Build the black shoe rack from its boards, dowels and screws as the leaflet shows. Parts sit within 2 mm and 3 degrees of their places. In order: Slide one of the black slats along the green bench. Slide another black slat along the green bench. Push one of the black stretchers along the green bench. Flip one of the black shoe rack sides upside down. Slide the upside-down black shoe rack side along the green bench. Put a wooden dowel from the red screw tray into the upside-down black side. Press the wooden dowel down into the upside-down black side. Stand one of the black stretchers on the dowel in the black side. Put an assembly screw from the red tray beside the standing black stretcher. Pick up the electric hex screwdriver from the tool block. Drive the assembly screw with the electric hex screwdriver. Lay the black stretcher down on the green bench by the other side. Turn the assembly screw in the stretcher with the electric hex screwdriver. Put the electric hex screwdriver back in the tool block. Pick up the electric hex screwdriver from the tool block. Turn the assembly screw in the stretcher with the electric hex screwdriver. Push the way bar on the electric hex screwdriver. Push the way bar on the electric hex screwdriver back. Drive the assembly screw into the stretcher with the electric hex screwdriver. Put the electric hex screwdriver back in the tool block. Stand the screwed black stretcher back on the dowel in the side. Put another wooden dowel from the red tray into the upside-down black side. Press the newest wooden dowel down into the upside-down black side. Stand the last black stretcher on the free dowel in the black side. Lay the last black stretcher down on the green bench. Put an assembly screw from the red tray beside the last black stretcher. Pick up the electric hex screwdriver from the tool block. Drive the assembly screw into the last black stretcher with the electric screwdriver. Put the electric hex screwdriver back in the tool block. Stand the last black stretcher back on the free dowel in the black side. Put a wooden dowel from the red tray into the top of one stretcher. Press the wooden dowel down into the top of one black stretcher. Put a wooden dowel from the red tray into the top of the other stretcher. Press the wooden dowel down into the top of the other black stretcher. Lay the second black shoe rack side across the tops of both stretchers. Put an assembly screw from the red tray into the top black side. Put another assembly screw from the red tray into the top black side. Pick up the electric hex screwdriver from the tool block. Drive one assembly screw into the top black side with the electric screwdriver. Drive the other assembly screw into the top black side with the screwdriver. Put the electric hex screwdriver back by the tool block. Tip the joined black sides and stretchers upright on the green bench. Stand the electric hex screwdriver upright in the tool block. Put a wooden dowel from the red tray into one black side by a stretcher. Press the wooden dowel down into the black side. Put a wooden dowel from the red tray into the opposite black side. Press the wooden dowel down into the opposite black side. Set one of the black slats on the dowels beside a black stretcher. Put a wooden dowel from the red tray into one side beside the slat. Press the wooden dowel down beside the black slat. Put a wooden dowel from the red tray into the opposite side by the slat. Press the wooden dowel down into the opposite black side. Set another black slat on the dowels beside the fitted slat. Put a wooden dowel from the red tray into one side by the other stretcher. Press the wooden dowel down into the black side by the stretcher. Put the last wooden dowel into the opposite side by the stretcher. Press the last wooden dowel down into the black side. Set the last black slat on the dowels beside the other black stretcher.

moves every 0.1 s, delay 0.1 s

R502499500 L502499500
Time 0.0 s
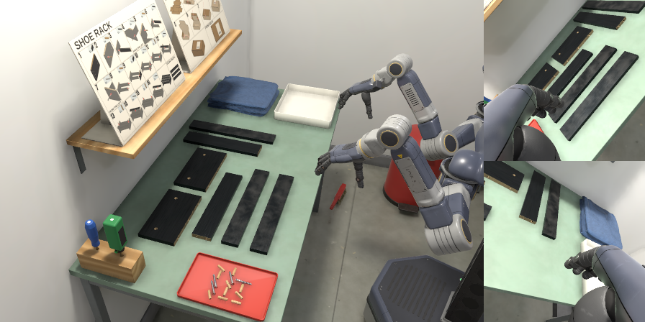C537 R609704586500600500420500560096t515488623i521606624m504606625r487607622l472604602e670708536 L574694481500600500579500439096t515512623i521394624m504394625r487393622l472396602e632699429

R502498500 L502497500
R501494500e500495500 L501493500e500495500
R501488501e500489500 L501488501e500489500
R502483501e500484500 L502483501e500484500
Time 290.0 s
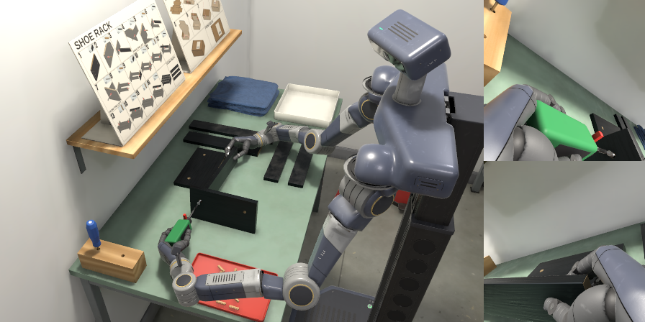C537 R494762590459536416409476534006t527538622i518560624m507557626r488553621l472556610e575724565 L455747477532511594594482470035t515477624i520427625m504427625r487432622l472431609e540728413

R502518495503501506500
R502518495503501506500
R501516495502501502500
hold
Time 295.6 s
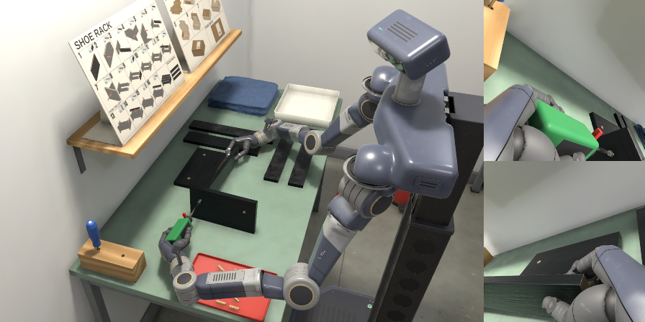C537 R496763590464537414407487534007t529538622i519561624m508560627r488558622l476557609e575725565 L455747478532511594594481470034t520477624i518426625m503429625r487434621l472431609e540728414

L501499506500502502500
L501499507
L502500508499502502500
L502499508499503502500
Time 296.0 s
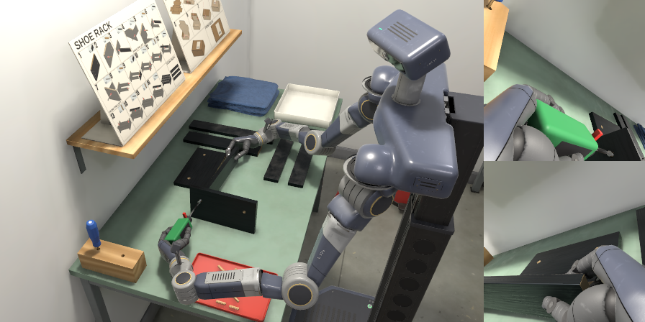C537 R496763590464537414407487534007t529538622i519561624m508560627r488558622l476557609e575725565 L455747478533511594593481469035t517477624i518426625m504428625r487433621l472431609e539728414

L502499509
hold
hold
L504500509
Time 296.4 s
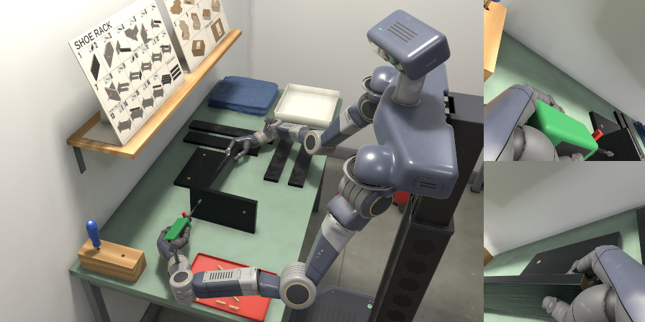C537 R496763590464537414407488534007t529538622i519561624m508560627r488558622l476557609e575725565 L454747479534512593593481468035t517477624i518427625m504428625r487433621l472431609e538727414

hold
hold
L505501510
hold
hold
L505501511
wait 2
L506501511t495453477i502532489
L506501512
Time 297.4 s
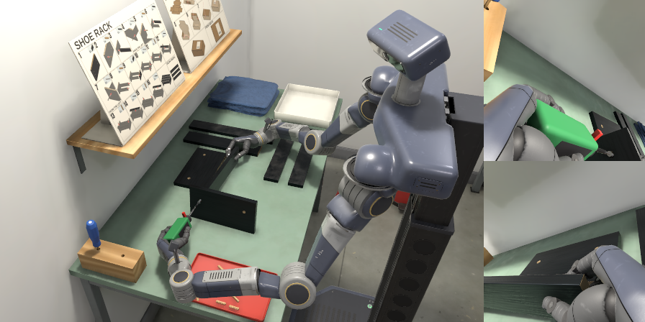C537 R496763590464537414407488534007t529538622i519561624m508560627r488558622l476557609e575725565 L454747479534512593593481468035t516477624i519427625m504428625r487433621l472431609e538727414

hold
L506500512
Lt496453477i499531489m501517494
L506500512
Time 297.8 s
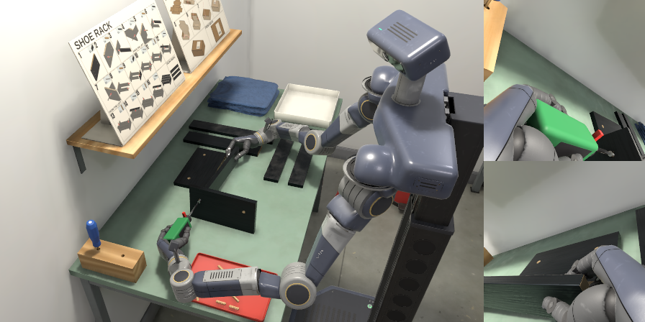C537 R496763590464537415407488534007t529538622i519561624m508560627r488558622l476557609e576725565 L454747479534513593593480469035t516477624i521426625m504428625r487433621l472431609e538727414

L506500513
hold
L507501512t504452475i501530490m501515495
hold
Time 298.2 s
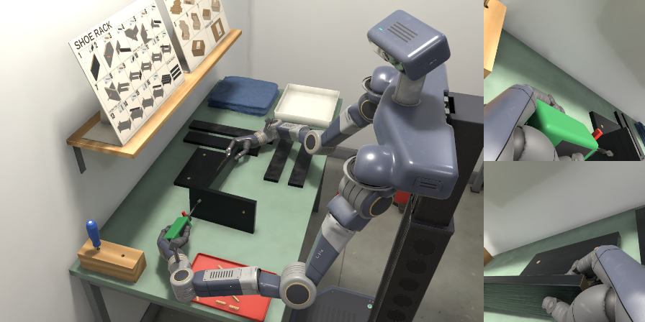C537 R496763590464537415407487534007t529538622i519561624m508560627r488558622l475557609e576725565 L454747480534512593593480469035t518477624i519426625m504428625r487433621l472431609e538727414

L506500512
Lt493452476m501511496
L506499511
L507499511
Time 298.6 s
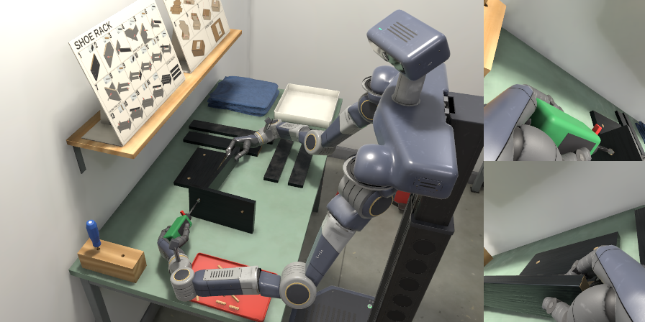C537 R496763590464537415407488534007t529538622i519561624m508559626r488557622l476556609e576725565 L455747480534513593593480469033t527476623i518426625m504431624r487433621l472431609e538727414

L507499512t491453476
L506499512t496453476m501512496
hold
L505499509
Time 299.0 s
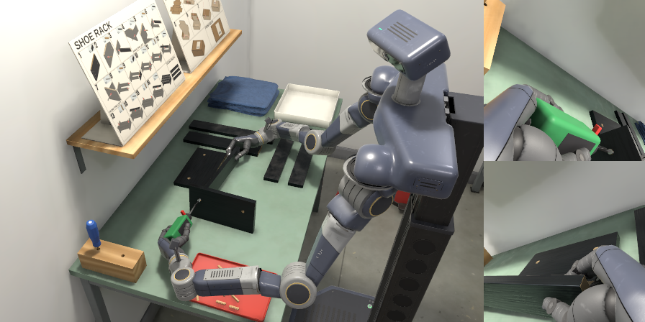C537 R496763590464538415407488534007t528537622i519560624m508559626r488557622l476556609e576725565 L455747481534513593593480469033t527476623i518426625m504431624r487433621l472431609e538727414

L504499507
L503499505
L503499503
L503499503
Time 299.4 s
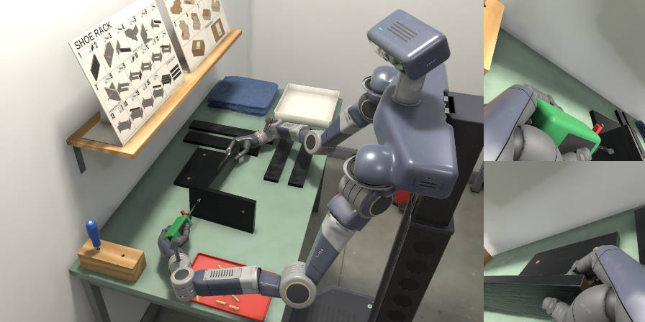C537 R496763590464538415407488534007t528537622i519560624m508559626r488557622l476556609e576725565 L455747480534513593593481468033t528476623i518426625m504431625r487433621l472431609e538727414

hold
hold
hold
hold
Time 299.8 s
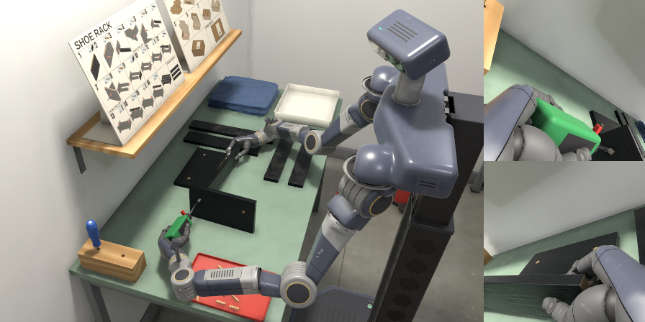C537 R496763590464538415407488534007t529538622i519560624m508559626r488557622l476556609e576725565 L455747480534513593593481469033t528476623i518426625m504431625r487433621l472431609e538727414

L502499505
L502499507501503502500
L502499509
L502500511501503501500
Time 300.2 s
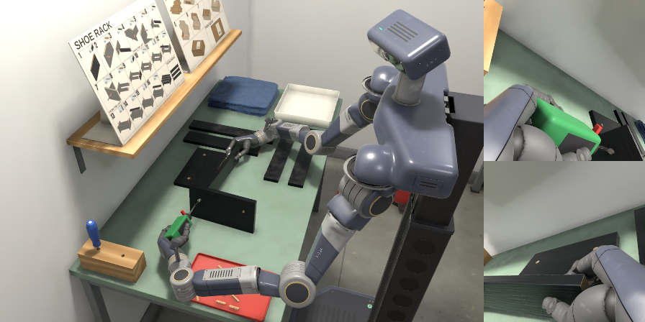C537 R496763590464538415407488534007t529538622i519560624m508559626r488557622l476556609e576725565 L455747480535513593593482468033t528476623i518426625m504431625r487433621l472431609e538727414

L503500511501503500500
L503500511501504501500
hold
hold
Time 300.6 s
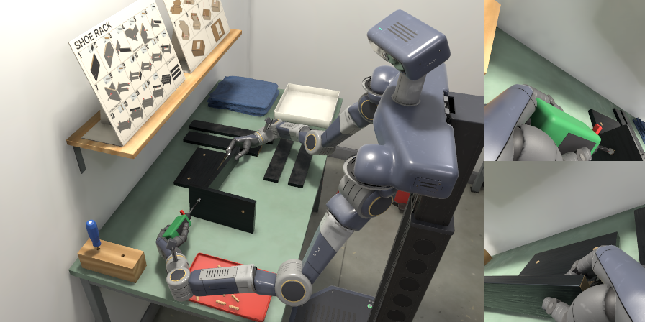C537 R496763590464538415407488534007t528537622i519560624m508559626r488557622l476556609e576725565 L454747481537513592592481466033t528476623i518426625m504431625r487433621l472431609e535726415

L506499511
hold
L506500511
hold
L507500512
hold
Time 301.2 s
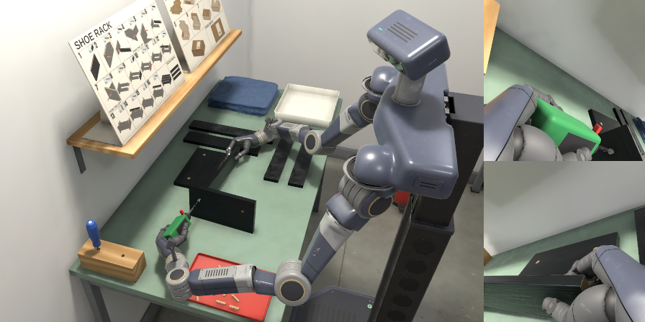C537 R496763590464538415407488534007t528537622i519560624m508559626r488557622l476556609e576725565 L454747481537513592592481466033t528476623i518426625m504431624r487433621l472431609e535725415

hold
L507500513
hold
hold
hold
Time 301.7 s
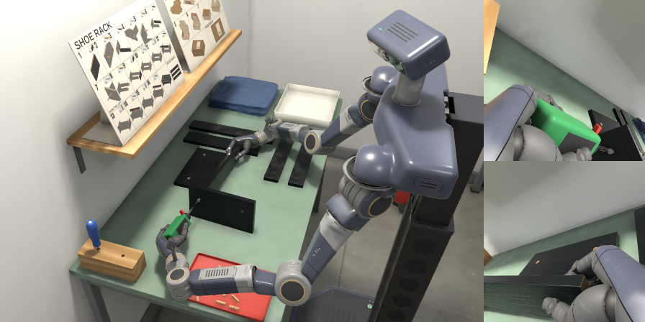C537 R496763590464538415407488534007t528537622i519560624m508559626r488557622l475556609e576725565 L454747481537513592592481466032t528476623i518426625m504431624r487433621l472431609e535726415

L508500514
hold
hold
hold
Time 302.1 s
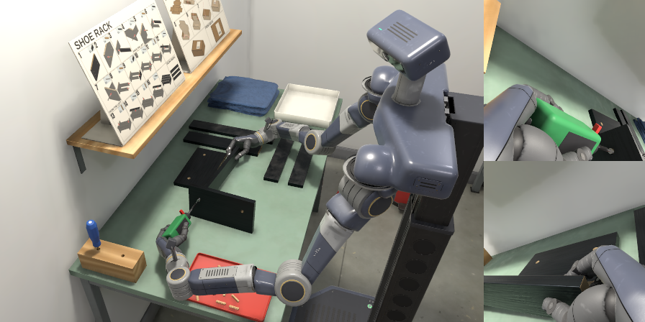C537 R496763591464538415407488534007t528537622i519560624m508559626r488557622l475556609e576725565 L454747481537513592592480466032t529476623i518426625m504431624r487433621l472431609e535726415

L508500514
hold
hold
hold
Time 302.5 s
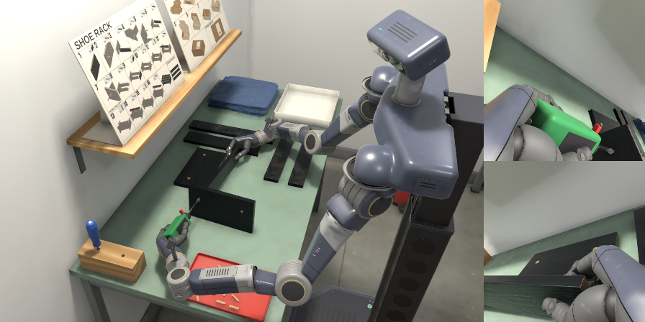C537 R496763591464538415407488534007t528537622i519560624m508559626r488557622l475556609e576725565 L454747482536513592592480466032t529476623i518426625m504431624r487433621l472431609e535726415

L508499515
hold
hold
L509500514
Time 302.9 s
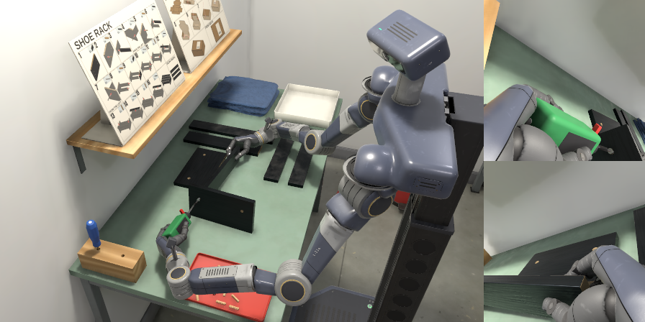C537 R496763591464538415407488534007t528537622i519560624m508559626r488557622l476556609e576725565 L454747482537513592592480466032t529476623i518426625m504431624r487433621l472431609e535726415

Le501501501
L508500513
L507499510
L506499508
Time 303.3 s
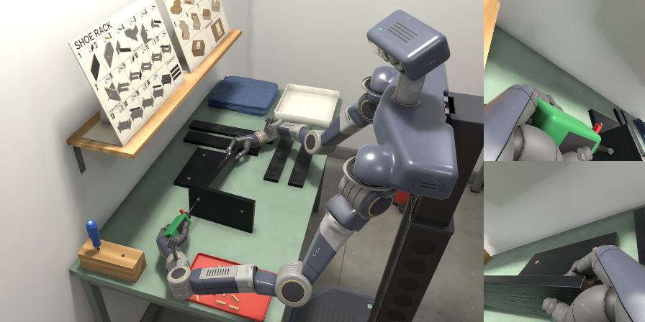C537 R496763591464538415407488534007t528537622i519560624m508559626r488557622l475556609e576725565 L454748482536513592592480466032t529476623i518426625m504432624r487433621l472431609e535726414

L504498506
L503499504
L503499504
hold
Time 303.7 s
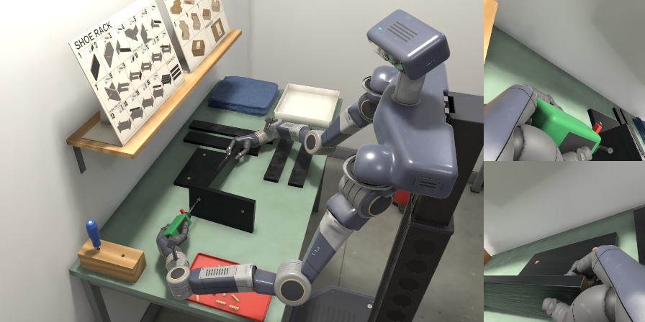C537 R496763591464538415407488534007t528537622i519560624m508559626r488557622l476556609e576725565 L454747482537513592592481465032t529476623i518426625m504431625r487433621l472431609e535725414

hold
hold
L504500506
L504500508
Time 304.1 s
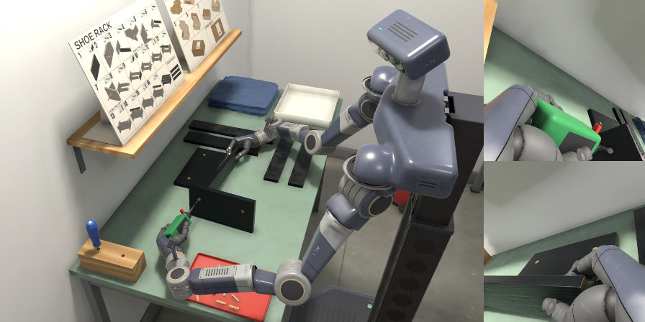C537 R496763591464538415407488534007t528537622i519560624m508559626r488557622l476556609e576725565 L454747482537513592592481465032t529476623i518426625m504431625r487433621l472431609e535725414

L504500509502503502500
L504500509
L504499509
L504499509501503503500
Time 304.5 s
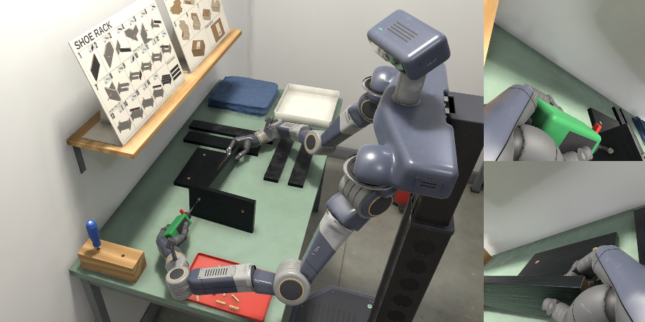C537 R496763591464538415407488534007t528537622i519560624m508559626r488557622l475556609e576725565 L454748482538512592591480465032t530476623i518426625m504432624r487433621l472431609e534725415

hold
L505499509
hold
L505499509
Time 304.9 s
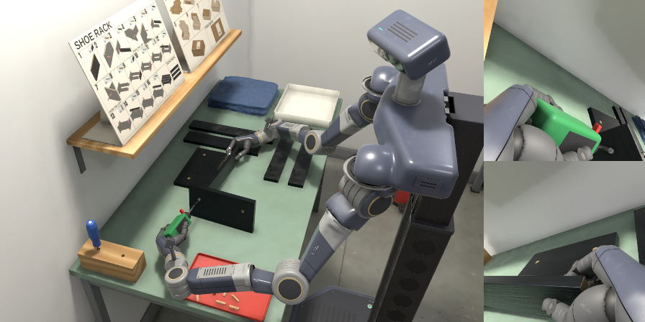C537 R496763591464538415407488534007t528536622i519560624m508559626r488557622l475556609e576725565 L454748482539512591591479464032t530476623i518426625m504432624r487433621l472431609e533724415

hold
L505499509
hold
L506499510
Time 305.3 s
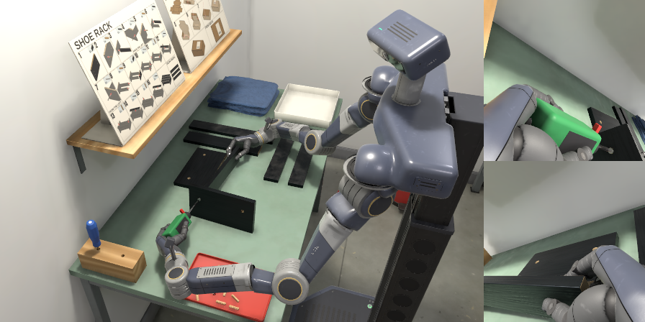C537 R496763591464538415407488534007t528537622i519560624m508559626r488557622l475556609e576725565 L454748483539512591591479464032t530476623i518426625m504432624r487433621l472431609e533724415

hold
hold
hold
hold
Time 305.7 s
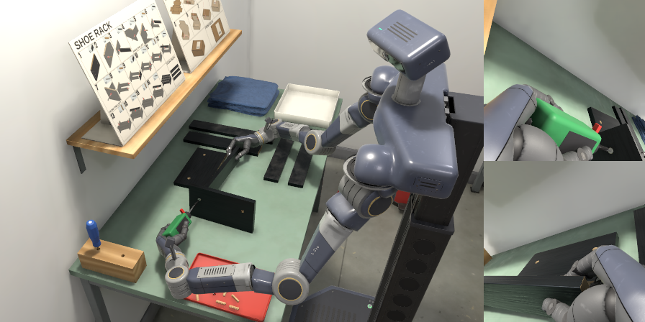C537 R496763591464538415407488534007t528537622i519560624m508559626r488557622l475556609e576725565 L454748483538512591591479465032t530476623i518426625m504432624r487433621l472431609e534725415

L505499510
hold
L506499510
hold
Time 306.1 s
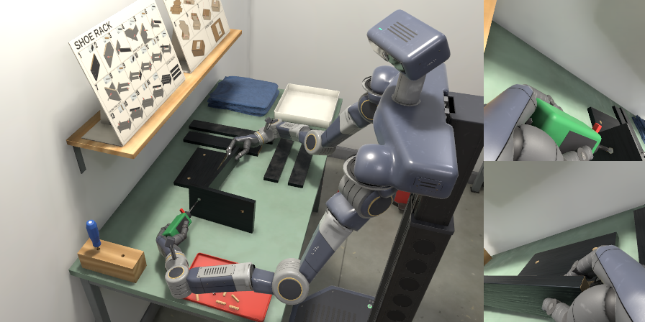C537 R496763591464538415407488534007t528536622i519560624m508559626r488557622l476556609e576725565 L454748483539512591591479465032t530476623i518426625m504432624r487433621l472431609e534725415

hold
hold
hold
L506499510
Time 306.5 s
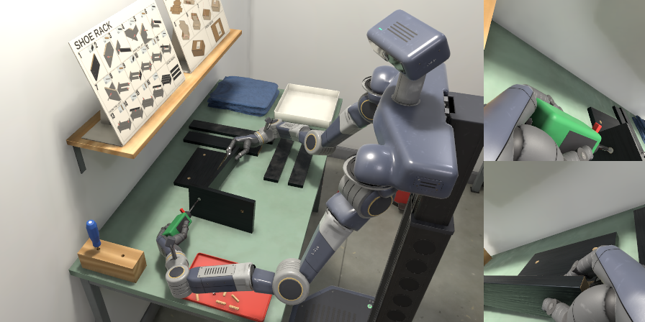C537 R496763591464538415407488534007t528536622i519560624m508559626r488557622l476556609e576725565 L454748483538512592591479465032t530476623i518426625m504432624r487433621l472431609e534725415

hold
hold
hold
hold
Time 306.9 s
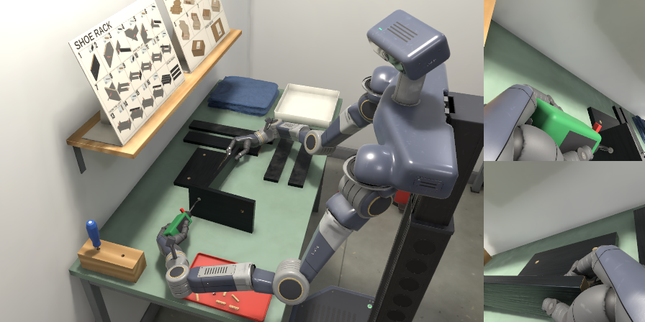C537 R496763591464538415407488534007t528536622i519560624m508559626r488557622l476555609e576725565 L454748483538512592591478465032t530476623i518426625m504432624r487433621l472431609e534725415

L506498510
hold
L506499510
hold
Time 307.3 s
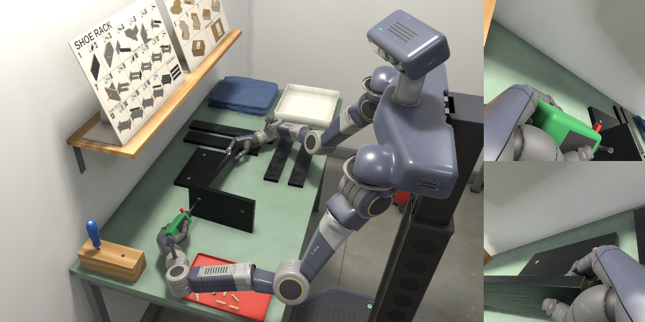C537 R496763591464538415407488534007t528537622i519560624m508559626r488557622l476555609e576725565 L454748484538513592591478465031t531476623i517426625m504432624r487433621l472431609e534725415

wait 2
L506499511
Lt491453477
L507498511t492453477
hold
L507499512
hold
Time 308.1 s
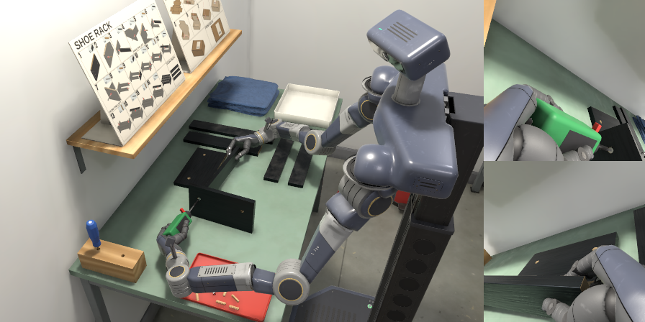C537 R496763591464538415407488534007t528537622i519560624m508559626r488557622l476555609e576725565 L454748484538513592591478465031t531476623i517426625m504432624r487433621l472431609e534725415

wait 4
L506499510
L505498507
L504498505
L503498503
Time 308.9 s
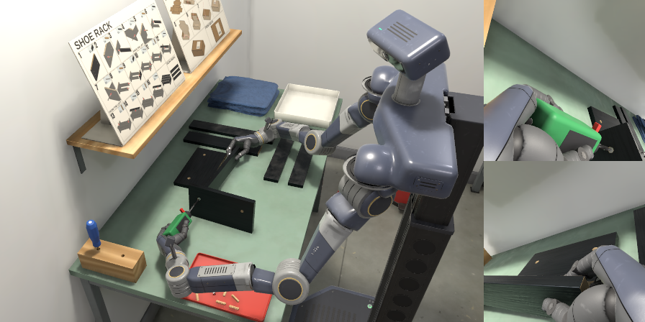C537 R496763591464538415407488534007t528537622i519560624m508559626r488557622l476555609e576725565 L454748483539513591591478465031t531475623i517426625m504432624r487433621l472431609e534725415

L503497503
L503497503
hold
hold
R502514489498499497500 L503498503500502499500
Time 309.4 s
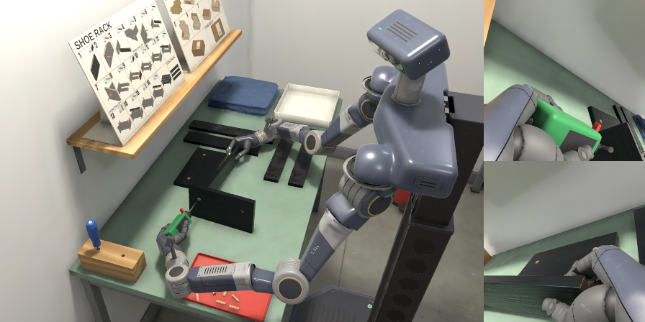C537 R496763591464538415407488534007t528537622i519560624m508559626r488557622l476555609e576725565 L454748483539513591591478465031t531475623i517426625m504432624r487433621l472431609e534725415

R502512489499499498500 L503497503498501493500
R502510489500499499500 L503497503497500490500
R502508489500499500500 L504498503496500489500
R502507489500500500500 L504498503495501488500e494493493
